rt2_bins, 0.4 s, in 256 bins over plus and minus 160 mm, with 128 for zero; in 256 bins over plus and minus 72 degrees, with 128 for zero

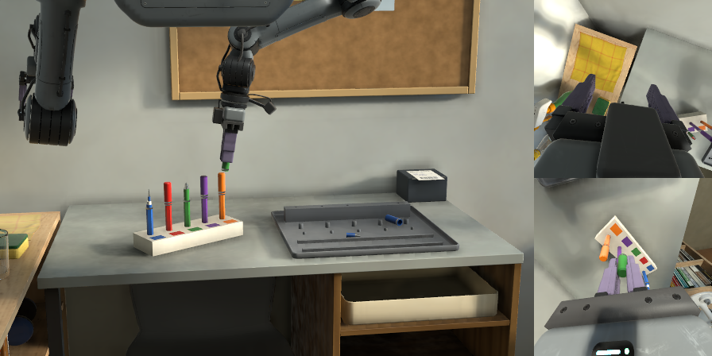R 357 -69 207, 0 15 -99, -100 -1 0, 17. L 466 368 326, 40 19 -90, 17 -98 -13, 94. Base. Camera -1459 81 579, 96 -13 -23, -14 -99 0

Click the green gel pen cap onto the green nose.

0 122 184 123 132 128 129 255 128 128 128 128 128 128 0 128 128 128
